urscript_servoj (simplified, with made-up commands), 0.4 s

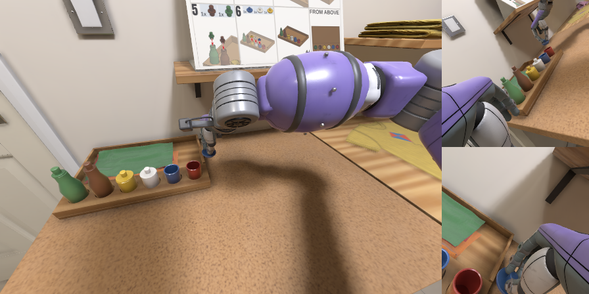R joints 143 44 -101 120 -124 74 -96, 568 -99 106, 14 3 -99, 99 -1 14, 6, tips 15 36 124, 24 57 125, 6 57 125, -10 43 56. L joints 126 110 -88 111 137 -53 -60, 414 389 98, 24 -24 -94, -66 67 -34, 51, tips 15 -14 124, 21 -80 125, 4 -80 125, -13 -81 122. Torso joints 253. Base. Head -17 36. Camera 214 -26 370, 77 -24 -59, -29 -96 0
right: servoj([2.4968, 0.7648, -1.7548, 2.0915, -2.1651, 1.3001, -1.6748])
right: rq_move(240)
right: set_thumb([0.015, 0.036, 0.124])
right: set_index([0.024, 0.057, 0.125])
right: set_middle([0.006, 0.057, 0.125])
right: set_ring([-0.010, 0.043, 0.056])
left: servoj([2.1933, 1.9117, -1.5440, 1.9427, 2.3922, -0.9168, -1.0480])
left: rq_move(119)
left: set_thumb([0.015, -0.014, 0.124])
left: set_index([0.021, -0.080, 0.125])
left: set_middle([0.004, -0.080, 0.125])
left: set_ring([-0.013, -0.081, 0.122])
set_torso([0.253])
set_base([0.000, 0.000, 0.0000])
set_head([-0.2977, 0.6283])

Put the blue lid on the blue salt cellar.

right: servoj([2.5122, 0.6008, -1.7244, 2.0219, -2.0660, 1.3058, -1.6390])
right: rq_move(255)
right: set_thumb([0.016, 0.047, 0.121])
right: set_index([0.023, 0.051, 0.123])
right: set_middle([0.006, 0.051, 0.123])
left: servoj([2.1937, 1.9118, -1.5429, 1.9427, 2.3927, -0.9175, -1.0472])
left: set_index([0.021, -0.079, 0.125])
left: set_ring([-0.013, -0.080, 0.122])
